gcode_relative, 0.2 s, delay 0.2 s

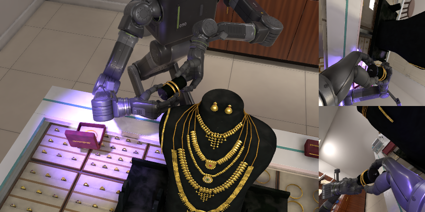R 437 -341 260, -26 97 0, 97 26 0, 54, tips 15 12 125, 24 81 125, 6 81 125, -10 41 60, -22 41 55. L 419 -278 265, 27 -96 0, -48 -13 87, 36, tips 15 -21 124, 24 -72 125, 7 -72 125, -10 -43 56, -22 -42 51. Camera 1152 -802 1111, -58 35 -73, 51 86 1

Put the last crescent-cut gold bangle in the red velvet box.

T1 G91 G1 X5.1 Y-19.6 Z0.4 A0.0 B0.0 C0.0 S39.1
T2 G91 G1 X0.0 Y0.0 Z0.0 A0.0 B0.0 C0.0 S21.0
